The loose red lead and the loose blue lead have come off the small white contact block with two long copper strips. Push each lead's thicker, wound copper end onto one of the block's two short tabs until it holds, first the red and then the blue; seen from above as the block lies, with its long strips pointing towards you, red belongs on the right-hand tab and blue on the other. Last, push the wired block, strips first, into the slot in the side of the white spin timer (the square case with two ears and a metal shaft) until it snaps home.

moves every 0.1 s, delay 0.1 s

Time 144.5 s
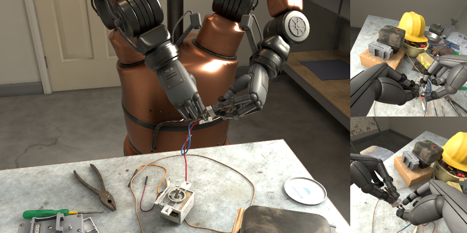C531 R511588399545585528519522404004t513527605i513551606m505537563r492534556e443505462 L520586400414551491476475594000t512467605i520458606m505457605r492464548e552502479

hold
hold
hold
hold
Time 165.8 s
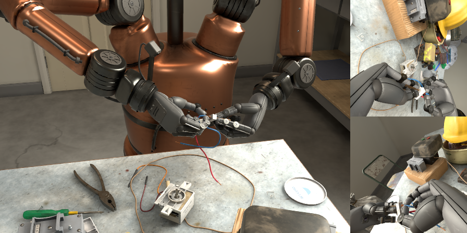C531 R514593400589533532524526407000t515531590i517544592m505536561r492534555e410543452 L521594402405483474498420559000t512466604i520458606m505457605r492464548e562516467

Rt501510495i501491494r500500497
Rm500500497
Rr500500498
Rm501500497r500500498
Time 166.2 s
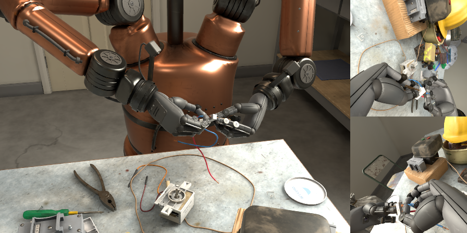C531 R514593400589533532524526406000t514532590i517544592m505537558r492534552e410543452 L521594402405484474498420559000t513467604i520459605m506457605r492464548e562516467

Rr500500498 Lt503490497m499504498
hold
Rm500500498r500500498
hold
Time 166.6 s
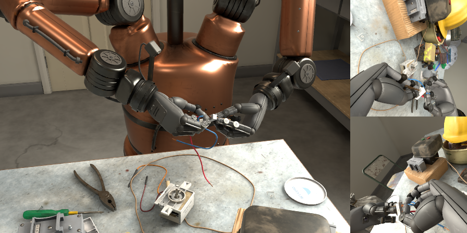C531 R514593400589533532524526406000t514532590i517544592m506537556r492534550e410543452 L521594402405484474498420559000t513467605i520459605m505457605r492464548e562516467

Lr500500499
Rm500501498r500501498 Lt503489497
Lm500505498
Lt503489496
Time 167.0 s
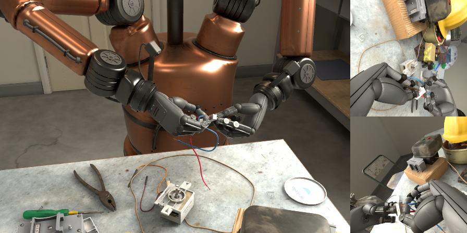C531 R514593400589533532524526407000t514532589i517544592m506537553r492534548e410543452 L521594402405484474498420559000t513466605i520458605m505457605r492464547e562516467

hold
Rr500501499 Lm499505497
Lt503488496
hold
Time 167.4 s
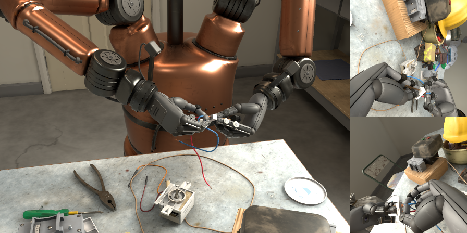C531 R514593400589533532524526407000t514532589i517544592m506538553r492535547e410543452 L521594402405484474498420559000t513466605i520458605m505457605r492464547e562516467

hold
hold
hold
L499499500
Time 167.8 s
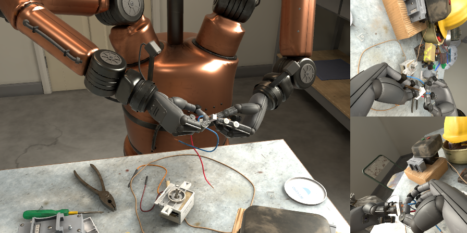C531 R514593400589533532524526407000t514532589i517544592m506538553r492536546e410543452 L521594402405483474498420559000t513466605i520458605m504457605r492464547e562516467

L498499500
L497499500
L496499499
hold
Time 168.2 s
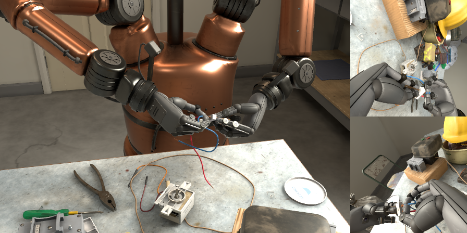C531 R513593400589533532524526406000t514532589i517544592m506538553r492536546e410543452 L521594402405484474498420559000t513466605i520458605m504457605r492464547e562516467

hold
hold
hold
hold
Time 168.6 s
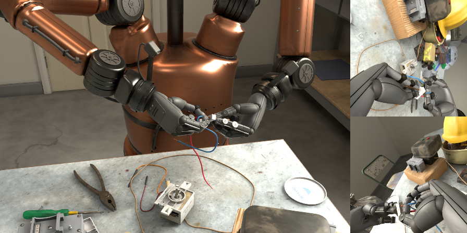C531 R513593400589533532523526406000t514532589i517544592m506538553r492536546e410543452 L521594402405484474498420559000t513466605i520458605m504457605r492464547e562516467

hold
L496498500
L495498500
L494498499
L493497499
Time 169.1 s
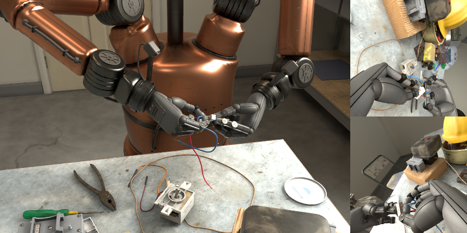C531 R513593400589533532523526406000t514532589i517544592m506538553r492536546e410543452 L520594402405484474497420559000t513466605i520458606m504457605r492464547e562516467

hold
hold
hold
hold
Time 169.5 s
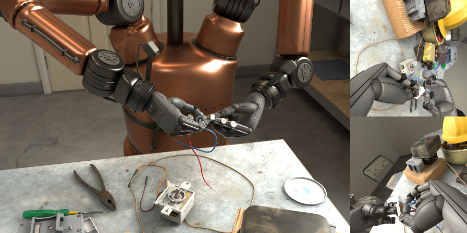C531 R513592399589533531523526406000t514532589i517544591m506538553r492536546e410543452 L520594402405484473497419559000t513465605i520458606m504457605r492464547e562515467

hold
hold
L493498499
L492497499
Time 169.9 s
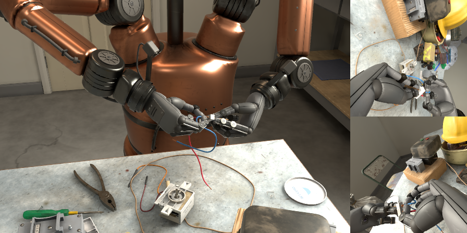C531 R513592399589533531523526406000t514532589i517544591m506538553r492536546e410543452 L520594402405484473497419559000t513465605i520458606m504457605r492464547e562515467

L490496498
L490496498
L490496499
L492497499
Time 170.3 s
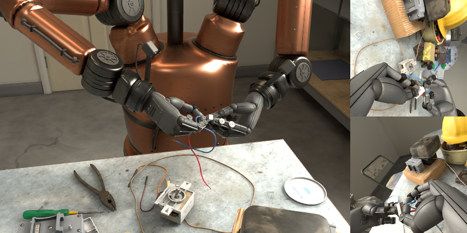C531 R512592399589534531523526406000t514532589i517544591m506538552r492536546e409543453 L519593401405484473497419559000t512465604i520458606m504456605r492464547e561515467

hold
hold
Lm500507496
hold
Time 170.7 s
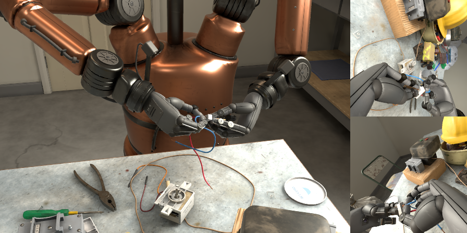C531 R512592399589534531523526406000t513532589i517544590m506538552r492536546e409543453 L518594401405484473497419559000t512465604i520458606m504456605r492464547e561515467

hold
hold
hold
hold
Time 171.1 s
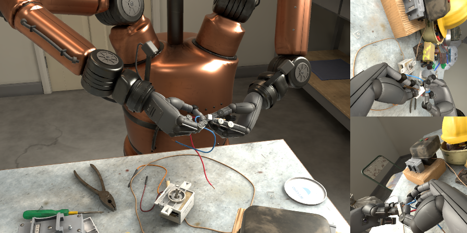C531 R512592399589534531523526406000t513532589i517544590m506538552r492536546e409543453 L518593401405484473497419559000t512465604i520458606m505456605r492464547e561515467

hold
hold
hold
hold
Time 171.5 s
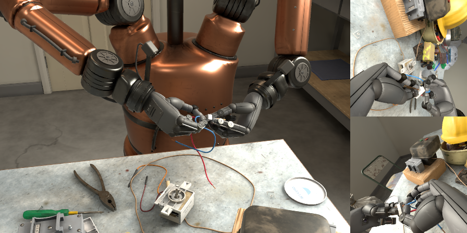C531 R512592399589534531523526406000t513532589i517544590m506538552r492536546e409543453 L518593401405484473497419559000t512465604i520458606m505456605r492464547e561515467

hold
hold
hold
hold
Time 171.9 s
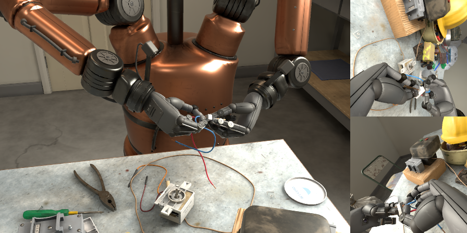C531 R512592399589534531523526406000t513532589i517544590m506538552r492536546e409543453 L518593401405484473497419559000t512465604i520458606m505456605r492464547e561515467

hold
hold
hold
hold
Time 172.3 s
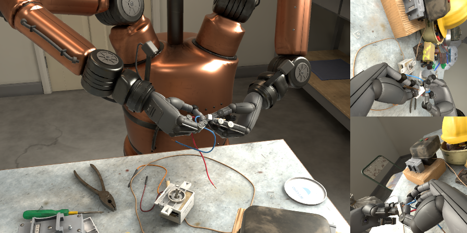C531 R512592399589534531523526406000t513532589i517544590m506538552r492536546e409543453 L518593401405484473497419559000t512465604i520458606m505456605r492464547e561515467

hold
hold
hold
hold
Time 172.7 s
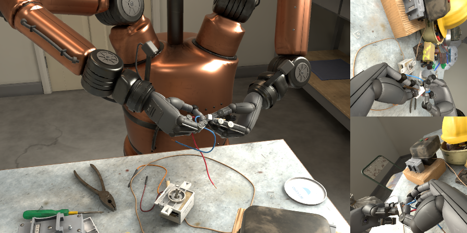C531 R512592399589534531523526406000t513532589i517544590m506538552r492536546e409543453 L518593401405484473497419559000t512465604i520458606m505456605r492464547e561515467

hold
hold
hold
hold
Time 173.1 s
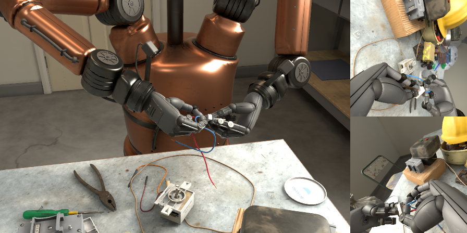C531 R512592399589534531523526406000t513532589i517544590m506538552r492536546e409543453 L518593401405484473497419559000t512465604i520458606m505456605r492464547e561515467

hold
hold
hold
hold
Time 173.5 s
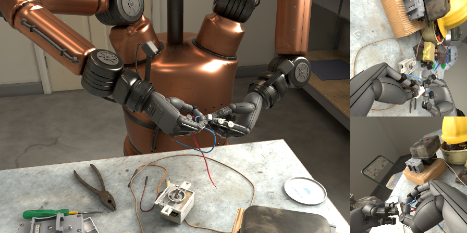C531 R512592399589534531523526406000t513532589i517544590m506538552r492536546e409543453 L518594401405484473497419559000t512465604i520458606m505456605r492464547e561515467

hold
hold
hold
hold
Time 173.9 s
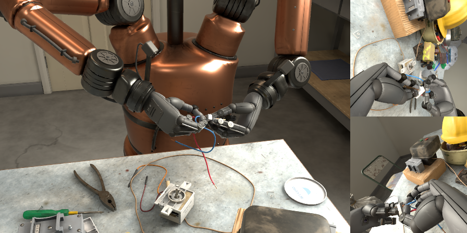C531 R512592399589534531523526406000t513532589i517544590m506538552r492536546e409543453 L518594401405484473497419559000t512465604i520458606m505456605r492464547e561515467

Lt505490496
hold
hold
hold
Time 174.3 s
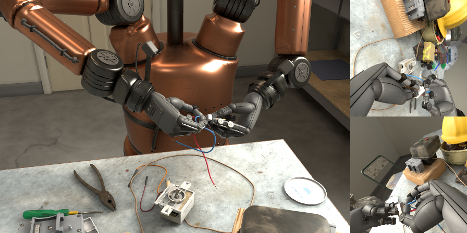C531 R512592399589534531523526406000t513532589i517544590m506538552r492536546e409543453 L518594401405484473497419559000t512465604i520458606m505456605r492464547e561515467

hold
hold
hold
hold
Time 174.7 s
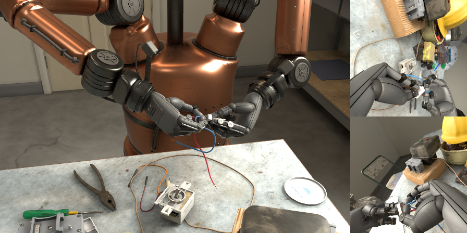C531 R512592399589534531523526406000t513532589i517544590m506538552r492536546e409543453 L518594401405484473497419559000t512465604i520458606m505456605r492464547e561515467

hold
hold
hold
hold
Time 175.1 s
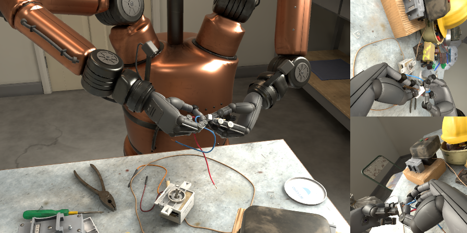C531 R512592399589534531523526406000t513532589i517544590m506538552r492536546e409543453 L518594401405484473497419559000t512465604i520458606m505456605r492464547e561515467

hold
hold
hold
hold
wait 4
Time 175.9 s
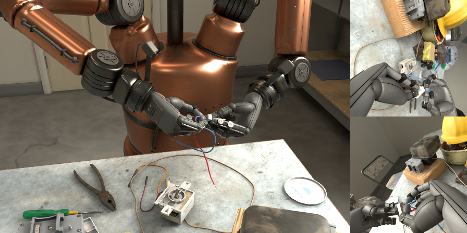C531 R512592399589534531523526406000t513532589i517544590m506538552r492536546e409543453 L518594401405484473497419559000t512465604i520458606m505456605r492464547e561515467

hold
hold
hold
hold
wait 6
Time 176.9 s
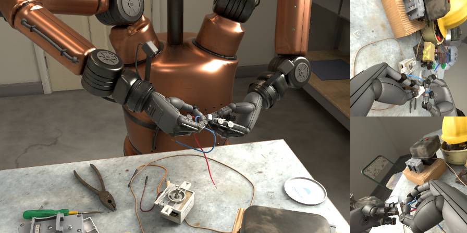C531 R512592399589534531523526406000t513532589i517544590m506538552r492536546e409543453 L518594401405484473497419559000t512465604i520458606m505456605r492464547e561515467

hold
hold
hold
hold
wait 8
